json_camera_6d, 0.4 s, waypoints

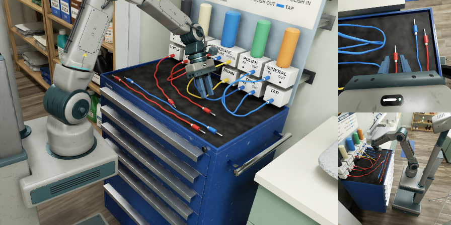R 142 -71 1144, 26 95 14, -74 29 -61, 29. Base. Camera 588, 8 -85 -51
{"arm": {"position": [0.142, -0.071, 1.144], "rotation": [0.620, -0.059, -0.782, -0.739, 0.292, -0.608], "gripper": 0.029}, "base": [0.000, 0.000, 0.000]}

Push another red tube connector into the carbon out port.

{"arm": {"position": [0.144, -0.053, 1.145], "rotation": [0.589, -0.046, -0.807, -0.769, 0.274, -0.577], "gripper": 0.029}, "base": [0.000, 0.000, 0.000]}
